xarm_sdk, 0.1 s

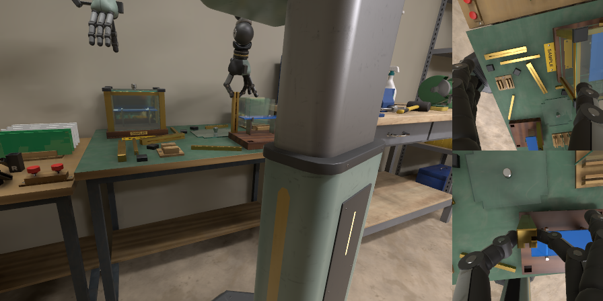R 453 -311 981, 25 -13 -96, -30 -95 5, 17, tips 0 -20 144, 23 78 145, 0 15 146, -23 87 141. L 621 136 1138, 2 4 -100, 84 -54 -1, 126, tips 0 76 145, 23 -74 147, 0 -74 147, -23 -74 147. Base. Camera -279 369 1027, 72 -63 -29, -65 -76 3
right.set_servo_cartesian([452.9, -311.4, 980.8, 177.0, -16.2, -16.7])
right.set_gripper_position(117)
right.move_thumb(0.0, -19.5, 144.0)
right.move_index(23.0, 78.3, 144.7)
right.move_middle(0.0, 15.5, 146.1)
right.move_ring(-23.0, 87.3, 141.1)
left.set_servo_cartesian([620.8, 135.9, 1137.9, -179.6, -2.3, 57.6])
left.set_gripper_position(850)
left.move_thumb(0.0, 76.2, 145.1)
left.move_index(23.0, -74.5, 146.7)
left.move_middle(0.0, -74.2, 147.0)
left.move_ring(-23.0, -74.1, 146.6)
base.move(0.0, 0.0, 0.0)

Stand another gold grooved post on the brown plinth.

right.set_servo_cartesian([453.1, -311.6, 972.0, 177.1, -16.2, -16.8])
right.set_gripper_position(16)
right.move_thumb(0.0, -0.8, 136.2)
right.move_index(23.0, 78.9, 144.3)
right.move_middle(0.0, -14.4, 131.1)
right.move_ring(-23.0, 89.2, 139.9)
left.set_servo_cartesian([620.9, 135.9, 1137.8, -179.6, -2.4, 57.6])
left.move_thumb(0.0, 76.1, 145.2)
left.move_index(23.0, -74.4, 146.7)
left.move_middle(0.0, -74.1, 147.0)
left.move_ring(-23.0, -73.3, 146.7)
base.move(0.1, 0.0, 0.0)
